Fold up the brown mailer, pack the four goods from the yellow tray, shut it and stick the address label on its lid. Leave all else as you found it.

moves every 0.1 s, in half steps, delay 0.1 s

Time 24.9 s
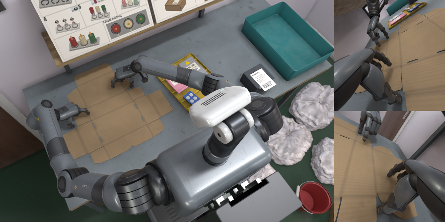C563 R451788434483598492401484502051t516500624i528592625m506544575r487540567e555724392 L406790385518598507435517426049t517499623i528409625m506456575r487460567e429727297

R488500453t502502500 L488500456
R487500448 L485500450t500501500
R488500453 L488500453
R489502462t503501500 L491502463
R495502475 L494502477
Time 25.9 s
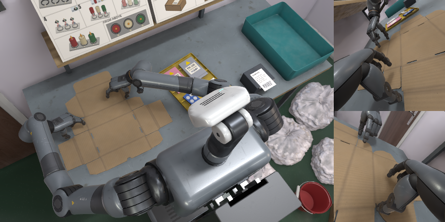C563 R449784419483598492401483501048t518502623i528590625m506544575r487540567e564729391 L402785370518598507435517426048t517498623i527412623m506456575r487460567e427726281

R554486447498486499500i499489485e566510505 L537484433496512499500t500488486i500511488
R563490438498484499500i499490490 L541490424497512498500t500490490i499510494
R566494436497484498500i499489496 L540492421497512498500t500490496i499510498
R565496435497482498500t500502500i500498500 L543494421495514497500t500490498i500506499
R565496435497482498500t501512496i500497499m500500499r500500499 L544494419495514497500t500496499i500504499
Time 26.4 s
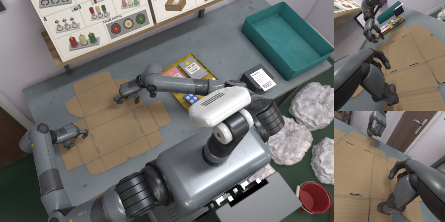C563 R465780404485598488402484488039t517503623i526572609m506544575r487540567e582732391 L412781351518598502428515433020t517480608i526430609m506456575r487460567e429723261

R566494433497482498500t500503496i500498500m500500499r500501500 L539494423496512499500i500502500
R567494432497482498500t500505490i500495500m500500501r500500501 L525496452496508499500t500501500
R567496432495484497500t500507487i500496501m500500501r500500501 Lt500498500
R566496436495484497500t500510489 Lt500501500i500501500
R560496442497484498500t500510493 Lt500497499i500504498m500500498r500500498
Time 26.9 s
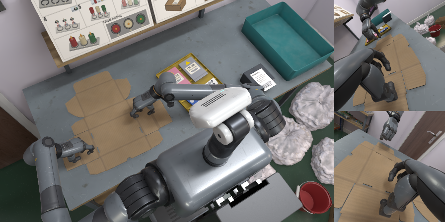C563 R483779386489598484405485474025t517514612i526568609m506544575r487540567e599732388 L419780338519598498423513438015t518476608i526433609m506456575r487460567e431721252

R538498461498488499500t500508498 Lt500499500i500501500m500501500r500500499
Rt500504499 Lt500497499i500502499m500500499
R501500498t500503500 Lt500499500i500498501m500500501r500500501
Rt500503500 Li500498501
Rt500504499i499494498m500500499r500500499 Lt500500501
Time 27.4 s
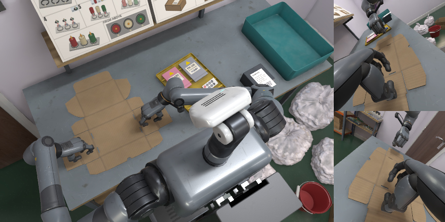C563 R490778379491598483407486467016t518523608i526568609m506544575r487540567e604731387 L419780338519598498423514438012t518474607i526435608m506456574r487460566e431721253

Rt501510497i499489495m500500497r500500497
R512510489498496499500t500501500i500501500m500500499r500500499 L503510485500506500500
R536530471497488498500m500500501r500500501 L509532461498518499500
R551544459497484498500 L512546446497524498500
R549544458497484501500m500500501r500500501 L513544448497524498500
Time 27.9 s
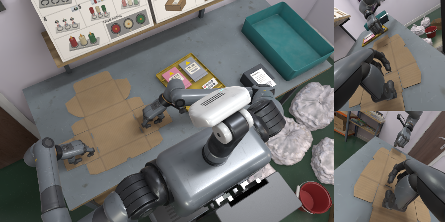C563 R495783375493598481408486462011t518527607i526566609m506544574r487540566e608731385 L420784333520598495418514445013t518474608i526433609m506456575r487460566e432721251

R539538466496488499500t500499500 L509538461497518498500
R526534479497492498500 L504534476498510499500
R514528490 L502528489500506500500
R505524496500498500500 L501524496
R501518498 L501514498
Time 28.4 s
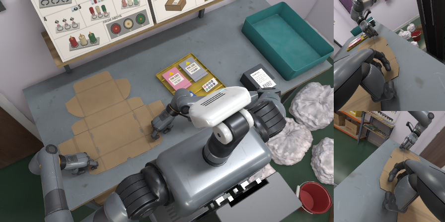C563 R503792368496597478412486455013t518526607i526567609m506544575r487540567e611731382 L422794325520598492412514455013t518474608i526433609m506456575r487460566e433723252

hold
hold
L500504500498500499500
Lt499501501
hold
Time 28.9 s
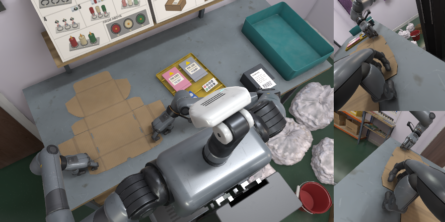C563 R503794368495597478412486455013t518526607i526567609m506544575r487540567e611732382 L422795325520598491412514455012t518474607i526433609m506456575r487460566e433723252

L503504499t499502501
R498504499
R498506499
hold
Lt499501501
hold
Rt499499501
R495502497 L506504502t499501502
R487502491 L514502507
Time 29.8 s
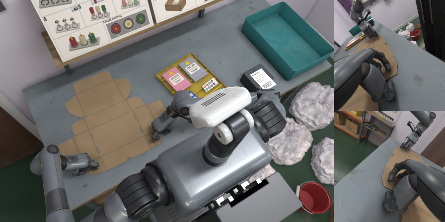C563 R503794368495598478412486455013t518526607i526567609m506544575r487540567e610732382 L422795325519598491412513455013t517475607i526433609m506456575r487460566e433723252

R481502489 L522502510
R479502488 L525504509
R482498491499500502500 L520502506502500497500
R489496495497500505500 L514498504503500492500
R491490496494500513500 L509492504507500486500t500497499
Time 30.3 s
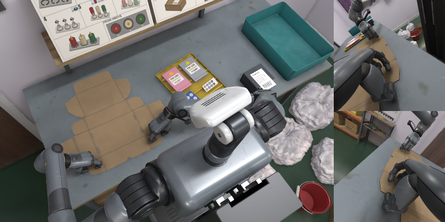C563 R499794366495598478412486455016t517523609i526567609m506544575r487540567e608734382 L426794327520598491412514455017t516478610i526433609m506456575r487460566e434724251

R493482496490500519500t500503498 L508484503510500478500
R493472496486500524500t500504497 L509474504512500474500t501494497
R490464493487500527500t500506497 L512466508515500474500t501492496
R485460490488500526500t499507496 L518464509513502477500t501491495
R477462487489500519500t499508496 L526466512508502481500t500490495
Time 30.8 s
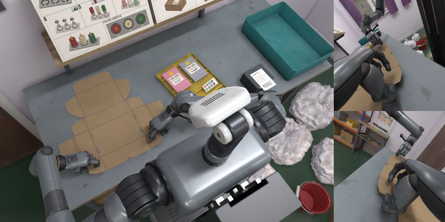C563 R498787366478593470416466457019t518521609i526567609m506544575r487540567e613732380 L427787327537593501416534457019t517480610i526433609m506456575r487460566e434725252

R469466482491498513500t499509497 L535470516506502484500t500489496
R463472480494498508500t499508497 L541476518505500489500t500491498
R457478478497500505500 L545482523503500492500t500493500
R455486477498500503500t499502501 L548490522t500498502e505502496
R453494476t499499503 L548498522t500501503
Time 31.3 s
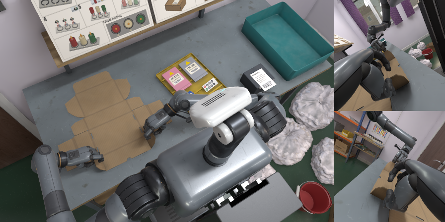C563 R489778361470589465420457459008t518531603i526567609m506544575r487540567e608735380 L435779332545589505419543459006t518467602i526433609m506456575r487460566e436725251

R453504476t499497503 L548504522499500497500t500504504
R455514477t499495504 L545512523t500504503
R459522478t500495504 L541522522t500505502
R466530482 L536530519t500504502
R473536487t500497502 L527534513t500504501
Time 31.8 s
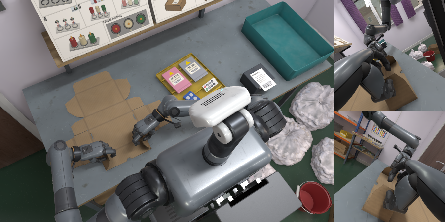C563 R477782355470589465420456459012t517527608i526567609m506544575r487540567e597740379 L447782338546589504420544459011t517472607i526433609m506456575r487460566e438729252

R482538491t500497501 L518538509t500503501
R489534495 L510536507
R495528497 L505528503
R498518499 L502518501
R500510500t501500500 L501514498
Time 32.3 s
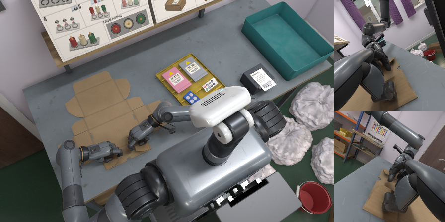C563 R474790353469588465420456459015t517524609i526567609m506544575r487540567e593742377 L451790340546589504420544459013t518475608i526433609m506456575r487460566e440732255

hold
R498510499t501500499
Lt499502500
L503512499
R499498497498500499500 L503500499499500497500t498502500
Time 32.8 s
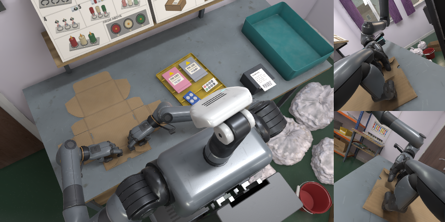C563 R474790353470589466420457459014t517525608i526567609m506544575r487540567e593742377 L451790340545589504419542459013t518474607i526433609m506456575r487460566e440732255

R501480498501500496500 L501482498498500499500
R503460502502500494500 L497462498498500503500
R511448505503500495500 L490448493497500508500
R524446511504500493500 L480446487496500507500
R536448519505500489500 L467448481494500508500t501499500
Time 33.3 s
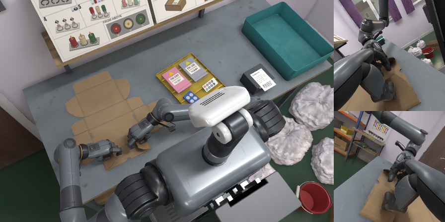C563 R476781354474591468418462458014t518525608i526567609m506544575r487540567e595739380 L449782338540591502417537458015t516476608i526433609m506456575r487460566e437727251

R546456525506500487500t500501500 L453456476495500511500
R558466531506500487500 L439464469494500513500
R549484549505502489500 L432482491495498511500e474474507
R514506577507506493500 L431504536498492511500
R485522598509510494500 L427520569499488509500
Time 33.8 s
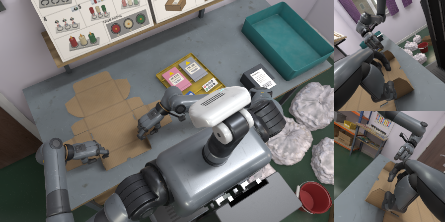C563 R488773364483595474414473457014t518526608i526567609m506544575r487540567e604732386 L434773334531595498415527455014t517475608i526433609m506456575r487460566e432721251

R476526602507512493500 L428526579501488510500
R476526602508514496500 L429526578502488511500
R480526599509514497500 L431522574502488511500
R481524598511512495500 L433522576502486511500
R480524599511512495500 L432524577501486513500
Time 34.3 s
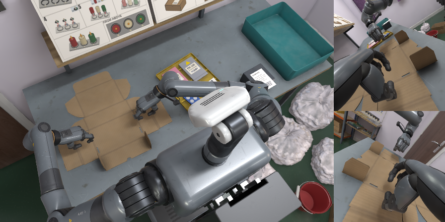C563 R482780392485597483408480466014t518526608i526567609m506544575r487540567e595729391 L414780355523597502419520446014t517475608i526433609m506456575r487460566e426724273

R478528598509512497500 L430526576501488513500
R480530595508512496500 L432528573502488511500
R488534572507510497500 L449534552503490509500
R498542535 L473542523
R503542507503502499500 L491542503
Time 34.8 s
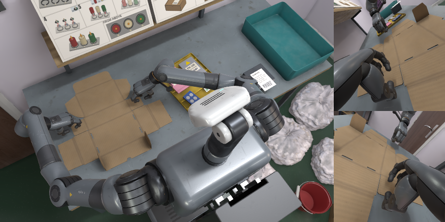C563 R478788416488599490404486474014t518526608i526567609m506544575r487540567e586729394 L398788372515599505423515438014t517475608i526433609m506456575r487460566e426723295

R504532498 L498534499
R501522498 L500522500
L502510501
hold
Rt499499501
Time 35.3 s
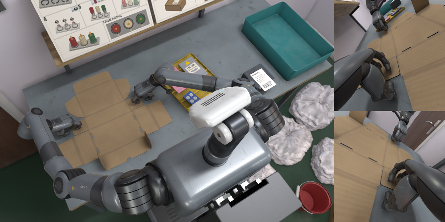C563 R478794416488599491404486474013t518526607i526567609m506544575r487540567e585730393 L398795372514599505423514438014t517475608i526433609m506456575r487460566e427724298

hold
hold
Rt499499501 L500504500
L500506500
L500504500
Rt499499501
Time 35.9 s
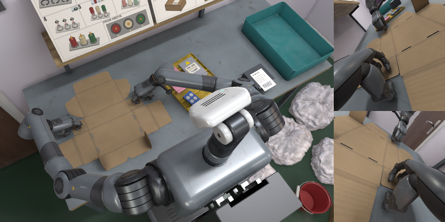C563 R478794416488599491404486474013t518526607i526567609m506544575r487540567e585730393 L398795372514599505423514438013t517475607i526433609m506456575r487460566e427724298

hold
Rt498499501
R500504500 L502504501
R492504497 L508504506500498500500t500499501
R486504496 L519504511
R483504493t499499501 L523506513
R481504492500498500500t500499501 L520508513499500497500
R479504491 L513504509502500494500
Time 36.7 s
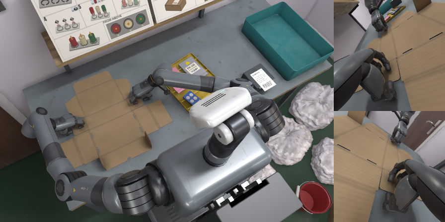C563 R475794415488599492404487474015t516525608i526567609m506544575r487540567e582730393 L401795374513599505424513437014t517475608i526433609m506456575r487460566e428725296

R482504491499500502500 L508500506506500492500
R484502492498500506500 L507492504512500486500
R487498491496500509500t501503500 L507482504516500479500t501497499
R488488492493500517500t501504499 L508472506518500476500t502495498
R489480491492500526500t501505498 L513466509518500476500t502494497
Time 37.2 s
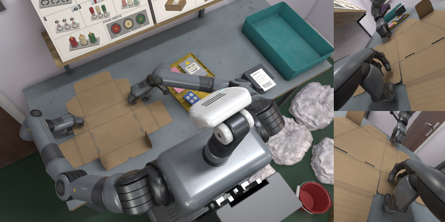C563 R474792415483598490405481474019t516520610i526567609m506544575r487540567e582731392 L402791374526595515427529439017t516479610i526433609m506456575r487460566e428725297

R488468489492500531500t502508497 L521464512515500481500t502493496
R484460487490500529500t502510495 L529464517512502486500t502492496e502502489
R478460486492500523500t503512494 L541470522508502488500t503491496e503506485
R469464482493500517500t503513494 L546480525506500492500t503492497
R459470475497498512500t504513495 L547492527
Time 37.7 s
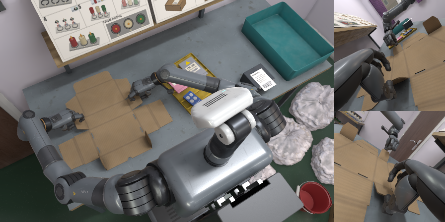C563 R471782413463592485412460476016t516523606i526567609m506544575r487540567e586733389 L409780378535591523430542442009t518470603i526433609m506456575r487460566e428726293

R454478472497498508500 L547500524501500496500t501499502
R451486470497500505500e474500502 L545506523t500503504
R452492471t501500503 L544510524t499504504
R454498475t500497503 L543516522t499504504
R456502476t500495503 L542526520t499504504
